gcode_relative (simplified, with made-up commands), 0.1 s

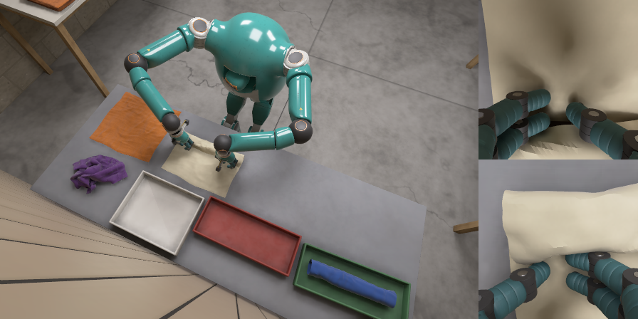R 502 -136 25, -10 0 -100, 0 100 0, 13, tips 0 -16 146, 12 14 146, -12 14 146. L 503 94 24, -10 0 -99, -2 -100 0, 13, tips 0 16 145, 12 -15 147, -12 -15 146. Base. Camera 929 320 1116, -39 -15 -91, -40 91 2

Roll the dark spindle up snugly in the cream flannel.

T1 G91 G1 X2.0 Y0.1 Z2.7 A-0.2 B-0.4 C0.5 S13.3
T2 G91 G1 X2.4 Y-0.1 Z3.2 A-0.1 B-0.8 C0.5 S13.4
